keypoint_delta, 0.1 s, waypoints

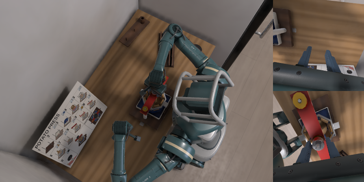R 61 1378 488, 0 100 0, -78 0 62, 41. L -104 1395 249, 1 100 -1, -63 0 -78, 39. Base. Camera 1607, -3 94 34, 100 3 0

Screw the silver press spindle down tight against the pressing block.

R500500500490499516508499483 L500500500 B500500500
